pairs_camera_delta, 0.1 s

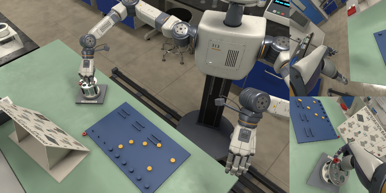R -282 -75 1288, 5 68 73, -12 73 -67, 0, tips 5 36 124, 23 57 125, 7 45 70, -10 41 62, -22 41 56. L 308 212 838, 6 67 74, 36 -70 61, 96, tips 15 12 123, 21 -106 124, 4 -106 125, -13 -107 122, -28 -104 102. Base. Camera 1008, -6 -67 -74

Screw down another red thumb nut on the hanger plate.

R: position x=+0 y=+0 z=+0 rotation rx=+0.0 ry=+0.0 rz=+0.1 grip=-1 thumb thumb_x=+11 thumb_y=+9 thumb_z=-3 index index_x=-5 index_y=-9 index_z=-4 middle middle_x=+0 middle_y=+0 middle_z=+0 little little_x=+0 little_y=+0 little_z=+0 | L: position x=+0 y=+0 z=+0 | base forward=+0 left=+0 turn_left=+0.0
